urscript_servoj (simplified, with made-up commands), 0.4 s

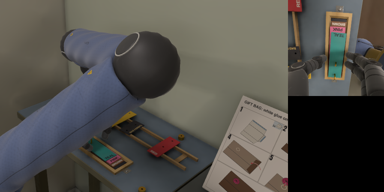R joints 138 30 -107 133 -67 36 -1, 499 -66 44, 1 -1 -100, -96 -27 0, 55, tips 0 -39 176, 15 38 178, -15 38 178. Torso joints 385. Base. Camera 90 -1007 775, 46 74 -48, 86 -51 4
servoj([2.4167, 0.5230, -1.8616, 2.3280, -1.1750, 0.6196, -0.0191])
rq_move(163)
set_thumb([0.000, -0.039, 0.176])
set_index([0.015, 0.038, 0.178])
set_middle([-0.015, 0.038, 0.178])
set_torso([0.385])
set_base([0.000, 0.000, 0.0000])

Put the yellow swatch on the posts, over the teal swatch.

servoj([2.4465, 0.5139, -1.8545, 2.2826, -1.1911, 0.6700, 0.0410])
set_thumb([0.000, -0.040, 0.177])
set_base([0.000, 0.000, 0.0001])
